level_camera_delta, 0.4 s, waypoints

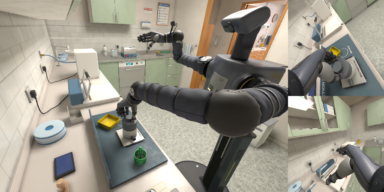R 4 86 926, -79 51 -33, -57 -43 70, 96, tips 15 -12 123, 21 106 124, 4 106 125, -13 107 122, -28 104 102. L -58 409 551, 0 100 0, 59 0 -80, 48, tips 15 -15 124, 21 -78 126, 4 -79 125, -12 -79 122, -28 -81 110. Camera 550, 2 46 89, 100 -4 0

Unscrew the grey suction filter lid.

R500500500 L500501498500579500501t500500500i500499500m500500501r500500500l500500500
